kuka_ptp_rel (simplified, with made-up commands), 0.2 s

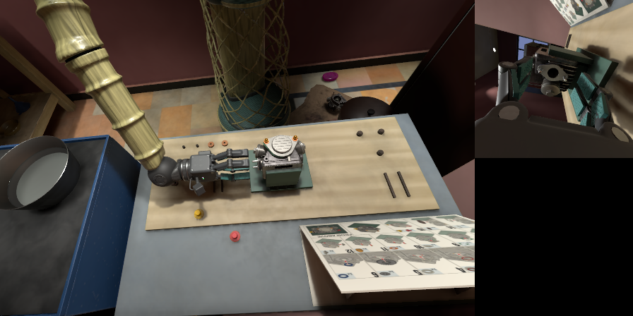R joints 102 43 17 79 59 -74 122, 804 -337 108, 31 95 -4, -6 -2 -100, 79. Torso joints 742. Camera 1079 -403 670, -48 9 -87, 36 93 -10

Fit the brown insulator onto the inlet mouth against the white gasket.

PTP_REL {A1 3.22, A2 1.08, A3 -2.37, A4 1.48, A5 -3.70, A6 3.97, A7 -7.82}
